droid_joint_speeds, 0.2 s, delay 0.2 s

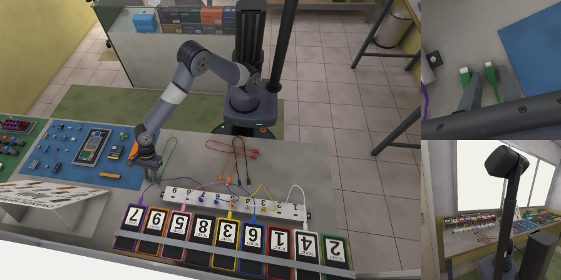R joints 42 51 69 21 41 -47, 553 -379 15, 42 -6 -91, -15 -99 0, 28. Torso joints 463. Base. Camera 890 9 908, -52 -14 -84, -14 99 -8

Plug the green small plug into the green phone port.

[0.00, 0.00, 0.00, 0.00, 0.00, 0.00, 1.00, 0.000, 0.000, 0.000, 0.00]
